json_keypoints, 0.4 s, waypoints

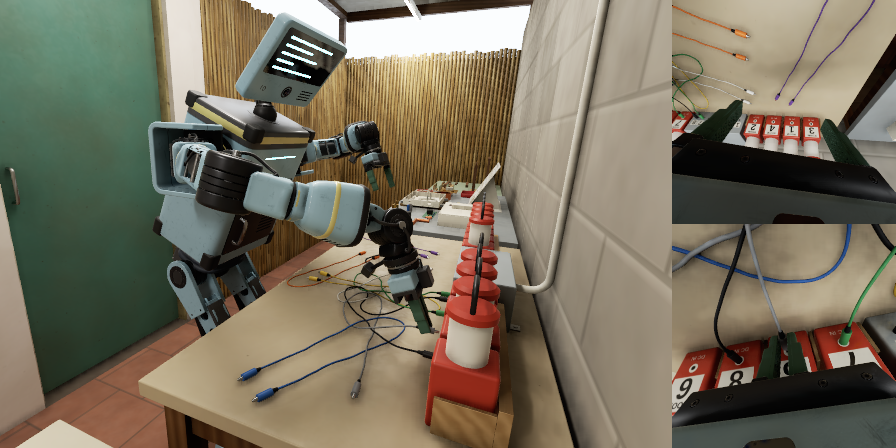R 657 -278 51, 41 -1 -91, 0 100 -1, 11. L 394 330 236, 41 -10 -91, 25 97 1, 110. Base. Camera 728 -930 413, -37 90 -25, 92 39 3
{"right": {"points": [607.5, -276.8, 160.4, 657.4, -293.6, 51.4, 657.3, -262.5, 51.0]}, "left": {"points": [345.3, 342.1, 344.7, 410.5, 393.0, 236.1, 378.0, 267.2, 235.4]}, "base": [0.0, 0.0, 0.000]}

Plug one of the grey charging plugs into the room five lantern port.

{"right": {"points": [628.8, -276.9, 159.3, 679.0, -288.0, 50.4, 678.9, -268.0, 50.2]}, "left": {"points": [345.5, 342.0, 344.5, 410.7, 392.9, 235.9, 378.3, 267.0, 235.2]}, "base": [-0.2, 0.0, 0.000]}
